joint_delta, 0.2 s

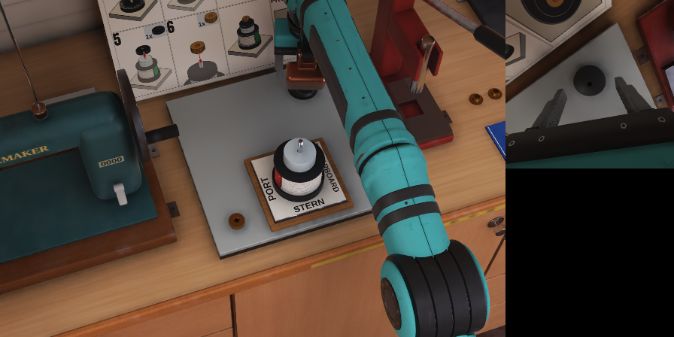R joints -5 28 63 0 88 -163, 932 76 64, 0 0 -100, -20 -98 0, 78. Camera -4 323 1222, 54 -8 -84, -17 -99 -1

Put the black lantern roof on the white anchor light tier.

R500499520500481500500
